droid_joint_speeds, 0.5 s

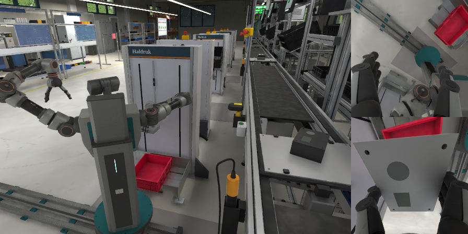R joints 103 61 -120 129 77 -64 -70, 517 -296 664, 15 9 -98, -77 64 -5, 116, tips 0 -68 145, 23 66 147, 0 66 147, -23 65 147. L joints 5 130 25 105 -42 103 -62, 336 348 1074, 0 0 -100, 0 -100 0, 126, tips 0 76 145, 23 -74 147, 0 -74 147, -23 -74 147. Torso joints 444. Base. Camera -1250 -72 1524, 89 -24 -39, -27 -96 -1

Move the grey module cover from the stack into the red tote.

[-0.54, -0.13, -0.16, -0.22, -0.61, 0.37, 0.15, 0.20, 0.000, 0.000, 0.000, 0.000, 0.000, 0.000, 0.000, 0.000, 0.000, 0.000, 0.000, 0.000, 0.00, -0.01, -0.01, 0.02, -0.01, -0.01, 0.01, 0.00, 0.000, 0.000, 0.000, 0.000, 0.000, 0.000, 0.000, 0.000, 0.000, 0.000, 0.000, 0.000, 0.008, 0.000, 0.000, 0.000]
